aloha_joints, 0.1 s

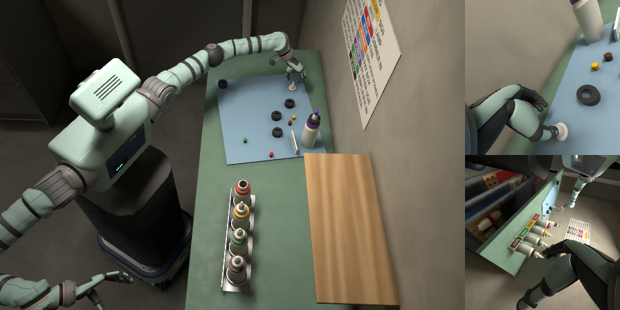R joints -30 78 53 122 146 -59 -94, 405 -376 248, 84 9 -53, -10 99 0, 81, tips 13 -10 103, 18 89 104, 3 90 105. L joints 8 84 9 43 123 -71 -19, 388 766 88, 1 -1 -100, -98 -20 0, 38, tips 12 -14 105, 20 -64 105, 6 -65 105. Torso joints 203. Base. Camera 792 -420 1306, -29 47 -83, 85 53 0
[0.147, 1.472, 0.158, 0.758, 2.150, -1.238, -0.338, 0.47, 0.012, -0.014, 0.105, 0.020, -0.064, 0.105, 0.006, -0.065, 0.105, -0.526, 1.366, 0.927, 2.126, 2.556, -1.030, -1.648, 1.00, 0.013, -0.010, 0.103, 0.018, 0.089, 0.104, 0.003, 0.090, 0.105, 0.203, 0.000, 0.000, 0.000]

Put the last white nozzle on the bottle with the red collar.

[0.186, 1.468, 0.131, 0.695, 2.115, -1.219, -0.326, 0.47, 0.012, -0.014, 0.105, 0.020, -0.064, 0.105, 0.005, -0.065, 0.106, -0.526, 1.366, 0.927, 2.126, 2.556, -1.030, -1.648, 1.00, 0.013, -0.010, 0.103, 0.018, 0.089, 0.104, 0.003, 0.090, 0.105, 0.203, 0.000, 0.000, 0.000]
